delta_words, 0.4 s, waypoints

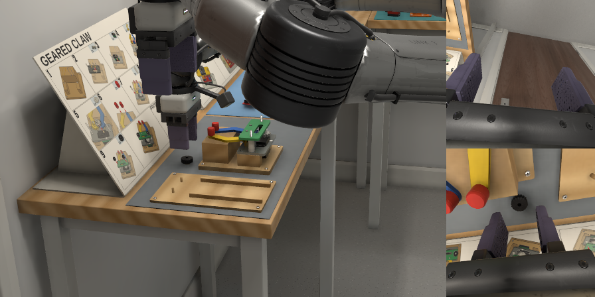R -103 549 1388, 0 100 0, -28 0 -96, 40. L -84 290 973, 0 100 0, -28 0 -96, 94. Camera 605, -2 38 92, 100 4 0

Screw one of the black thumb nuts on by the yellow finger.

R right 4 down 40 near 1 tipaway 0 L right 0
